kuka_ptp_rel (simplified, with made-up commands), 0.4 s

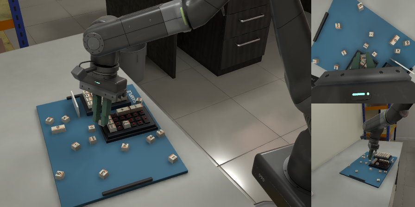R joints 25 38 71 15 64 -70, 571 -255 75, 20 16 -97, 63 -78 0, 15. Torso joints 329. Base. Camera 697 492 685, -28 -75 -60, -94 35 -1

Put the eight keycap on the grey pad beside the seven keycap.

PTP_REL {A1 3.13, A2 0.06, A3 0.07, A4 -0.32, A5 10.22, A6 -39.54}
GRIP(11.9)
